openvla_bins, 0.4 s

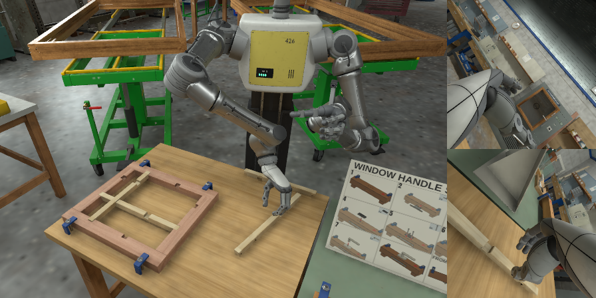R 168 199 1030, -26 92 30, 72 39 -57, 36, tips 14 25 134, 25 77 136, 7 77 136, -11 77 131. L 222 -79 776, -91 9 -41, -41 -39 83, 104, tips 9 10 133, 25 -112 135, 6 -113 135, -11 -113 131. Base. Camera 821, 0 -83 -56

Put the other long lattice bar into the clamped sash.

129 131 130 128 128 128 88 128 128 128 128 128 128 128 128 128 128 128 128 128 128 128 128 128 128 255 128 128 128 128 128 128 128 128 128 128 128 128 128 128 128
